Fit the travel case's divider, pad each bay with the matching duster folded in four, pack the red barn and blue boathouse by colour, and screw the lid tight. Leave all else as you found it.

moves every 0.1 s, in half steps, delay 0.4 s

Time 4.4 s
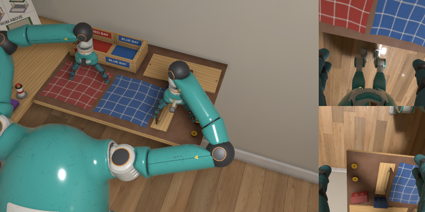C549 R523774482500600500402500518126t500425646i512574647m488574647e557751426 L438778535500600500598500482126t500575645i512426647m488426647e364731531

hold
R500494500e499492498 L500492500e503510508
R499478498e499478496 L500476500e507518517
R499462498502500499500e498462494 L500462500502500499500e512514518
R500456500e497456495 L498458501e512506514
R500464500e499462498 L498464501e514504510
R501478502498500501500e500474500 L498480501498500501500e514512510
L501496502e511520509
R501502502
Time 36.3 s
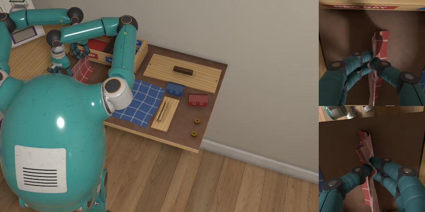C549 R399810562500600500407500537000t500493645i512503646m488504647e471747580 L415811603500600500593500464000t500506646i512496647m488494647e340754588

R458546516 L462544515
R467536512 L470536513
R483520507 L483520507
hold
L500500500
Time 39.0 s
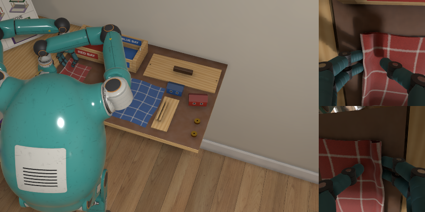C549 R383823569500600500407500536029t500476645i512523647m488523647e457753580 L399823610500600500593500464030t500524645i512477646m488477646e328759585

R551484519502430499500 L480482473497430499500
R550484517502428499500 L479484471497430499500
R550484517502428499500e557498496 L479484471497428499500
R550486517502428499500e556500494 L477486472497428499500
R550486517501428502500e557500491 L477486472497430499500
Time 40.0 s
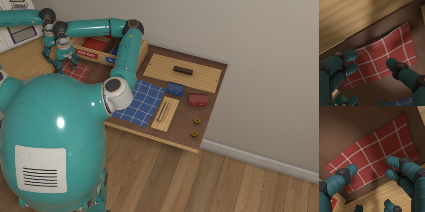C549 R407806577496600502431499428044t500469645i512530647m488530647e486750579 L389807596503600498569499572044t500531645i512470646m488470647e313748577

hold
R498500501
R498506501 L502506499
R491536501 L511536495e507508507
R482568502 L519568490
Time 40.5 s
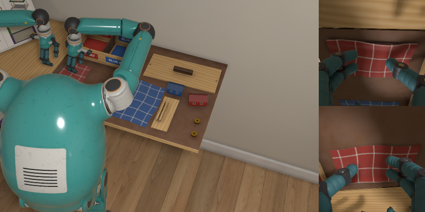C549 R415804580495600502463500407044t500469645i512530647m488530647e492751577 L386804591505600498537500593044t500531645i512470646m488470647e309746575

R481584503 L521582488
R482584502 L519582490
R490574499e486536504 L512574492
R497562499 L503562498
R500544500 L500544500
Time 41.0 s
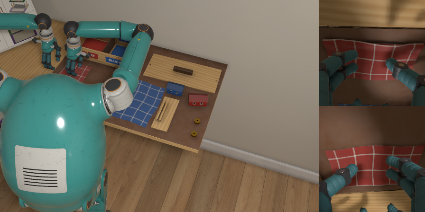C549 R412813580495600502463500407044t500469645i512530647m488530647e490758579 L388814590504600498537500593044t500531645i512470646m488470647e312751577

R500528500 L500528500
R500512500 L500512500
R501508502
Li500500501
hold
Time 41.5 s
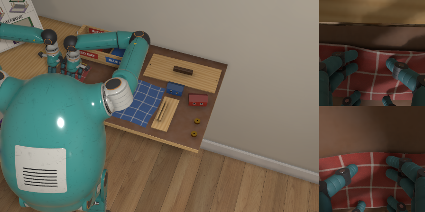C549 R410830580495600502463500407044t500469645i512530646m488530647e488765579 L390830588504600498537500593044t500531645i512470646m488470647e314758579

Rt500504500i500497501m500496500 Lt500496500i500503501m500504500
Rt500505500m500495500 Lt500495500i500504501m500505500
R501506502m500495500
Rt500505500i500496501m500495500 Lt500495500i500504500m500505500
Rt500505500m500495500 Lt500495500i500504500m500505500
Rt500505500i500496501m500495500 Lm500505500
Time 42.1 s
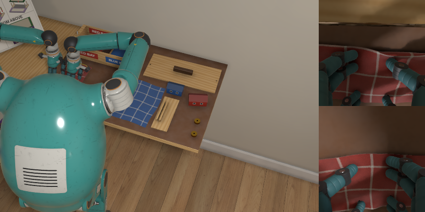C549 R410830580495600502463499407041t500470645i512529646m488528647e488766579 L390831588504600498537500593041t500530645i512471646m488472646e314758579

Rt500505500i500496501m500495500 Lt500495500i500504501m500505500
Rt500505500m500495500 Lm500505500
Rt500505500i500496500m500495500 Lt500496500i500504501m500505500
Rt500505500i500496500m500495500 Lt500496500m500505500
Rt500505500m500495500 Lt500496500i500504500m500505500
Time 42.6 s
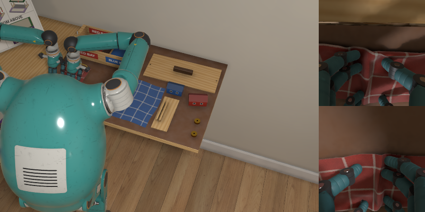C549 R410830580494600502463499407029t500477645i512527646m488521647e488765579 L390831588504600498537500593030t500523645i512474646m488478646e314758580

R501506502t500505500i500497501m500494500 Lt500496500i500504500m500505500
Rt500504500i500497501m500494500 Lt500496500i500504501m500505500
Rt500505500i500497501m500494500 Lt500496500m500505500
Rt500505500i500496500m500494499 Lt500496500i500504501m500506500
Rt500505500i500496501m500493499 Lt500495500i500504500m500506499
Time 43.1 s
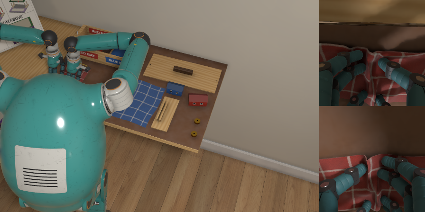C549 R410830580494600502463500407017t500484645i512522646m488514647e488765579 L390831588504600498537500593018t500518645i512479646m488485647e314758580

Rt500505500m500493499 Lt500495500i500504500m500506499
Rt500505500i500497501 Lt500495500i500504501m500506500
Rt500505500i500496501m500493500 Lt500501500
Rt500501499i500496500m500493499 Lt500502500i500504501m500506500
Ri500495500m500497498 Li500504500m500506499
